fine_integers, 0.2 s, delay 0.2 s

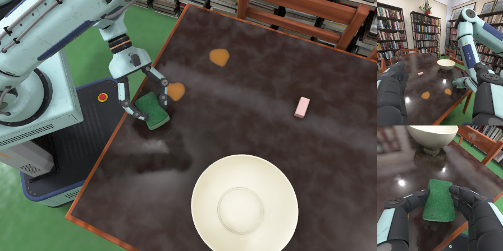R 372 -285 785, 10 -78 -62, -98 -20 10, 42, tips 0 -33 177, 15 30 178, -15 32 178. L 515 63 1088, 11 -99 -7, -99 -11 11, 152, tips 0 92 177, 15 -91 178, -15 -91 178. Camera 373 -705 1586, 9 38 -92, 93 -35 -6
37175,-28487,78546,18788,-14655,8127,4177,0,-3344,17697,1517,2963,17817,-1517,3204,17842,51510,6288,108755,13888,-11172,11749,15230,0,9206,17655,1517,-9064,17799,-1517,-9064,17799

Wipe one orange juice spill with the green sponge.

41068,-24964,78306,20757,-12694,9207,2803,0,-3017,17596,1517,2821,17790,-1517,2885,17741,51523,6283,108755,13886,-11174,11750,15230,0,9206,17655,1517,-9065,17799,-1517,-9065,17799
